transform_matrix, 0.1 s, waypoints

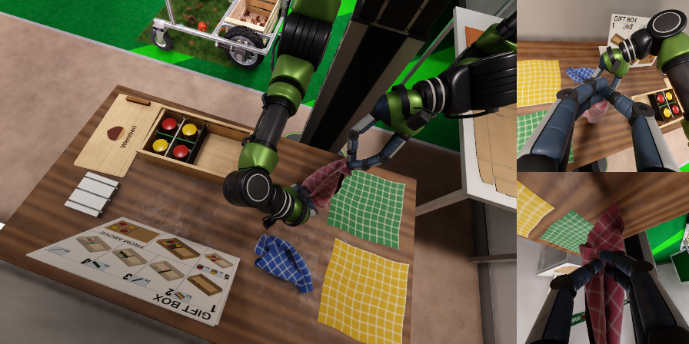R 538 -87 232, -57 34 -75, -52 -85 0, 0, tips 0 -6 145, 12 4 146, -12 4 147. L 504 -45 416, 64 -30 -71, -24 -95 18, 0, tips 0 3 144, 12 -1 147, -12 -6 146. Base. Camera 777 -179 813, -41 -8 -91, -34 94 7
right matrix: 0.640 -0.519 -0.567 0.538 -0.388 -0.855 0.345 -0.087 -0.664 -0.001 -0.748 0.232; gripper: 0.000; thumb: 0.000 -0.006 0.145; index: 0.012 0.004 0.146; middle: -0.012 0.004 0.147
left matrix: 0.731 -0.244 0.637 0.504 -0.055 -0.952 -0.301 -0.045 0.680 0.184 -0.709 0.416; gripper: 0.000; thumb: 0.000 0.003 0.144; index: 0.012 -0.001 0.147; middle: -0.012 -0.006 0.146
base: 0.000 0.000 0.000

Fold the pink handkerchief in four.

right matrix: 0.651 -0.573 -0.498 0.526 -0.476 -0.819 0.320 -0.112 -0.591 0.028 -0.806 0.237; thumb: 0.000 0.010 0.137; index: 0.012 -0.008 0.141; middle: -0.012 -0.009 0.140
left matrix: 0.788 -0.206 0.580 0.490 -0.068 -0.966 -0.250 -0.040 0.612 0.157 -0.775 0.405; thumb: 0.000 -0.010 0.137; index: 0.012 0.012 0.140; middle: -0.012 0.004 0.141
